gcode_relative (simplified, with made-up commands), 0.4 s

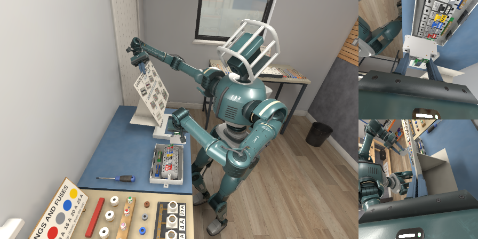R 383 -478 381, 8 76 -65, 72 -49 -49, 3. L 358 -53 199, -25 -42 -87, 86 -51 0, 44. Base. Camera 778 612 847, -43 -69 -58, -87 49 6

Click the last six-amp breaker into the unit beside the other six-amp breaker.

T1 G91 G1 X0.0 Y0.0 Z0.0 A0.0 B0.0 C0.0 S5.1
T2 G91 G1 X-2.2 Y-16.3 Z0.1 A0.0 B0.0 C0.0 S34.1
